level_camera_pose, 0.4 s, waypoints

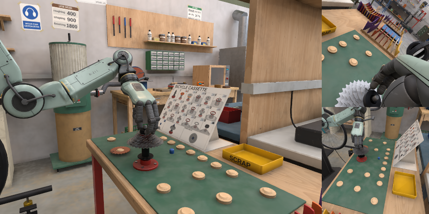R -56 197 698, 0 100 0, 59 0 -81, 45, tips 20 25 149, 31 88 150, 8 89 150, -13 49 77. Base. Camera 340, 0 18 98, 100 0 0
R486549425500600500559500419045t500500500i500500500m500500500r500500500 B500500500

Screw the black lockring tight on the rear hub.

R486549424500600500593500464048t499498500i500502500m500501501r500499503
